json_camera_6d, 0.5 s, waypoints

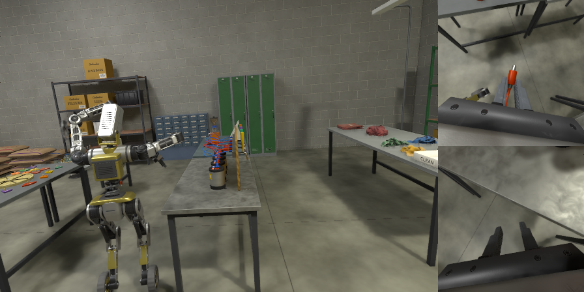R -483 171 2224, 46 75 47, 60 12 -79, 36. L -946 -161 2141, -35 82 45, 54 -22 81, 15. Base. Camera 1500, -7 -97 -21
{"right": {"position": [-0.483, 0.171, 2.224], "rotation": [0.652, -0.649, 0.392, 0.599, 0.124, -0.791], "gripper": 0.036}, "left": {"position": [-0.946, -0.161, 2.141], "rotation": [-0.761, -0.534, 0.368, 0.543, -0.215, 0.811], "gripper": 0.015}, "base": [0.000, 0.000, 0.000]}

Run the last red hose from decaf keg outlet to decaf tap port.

{"right": {"position": [-0.483, 0.171, 2.224], "rotation": [0.655, -0.645, 0.393, 0.600, 0.127, -0.790], "gripper": 0.036}, "left": {"position": [-0.946, -0.160, 2.142], "rotation": [-0.761, -0.532, 0.372, 0.547, -0.218, 0.808], "gripper": 0.000}, "base": [0.010, 0.000, -0.016]}
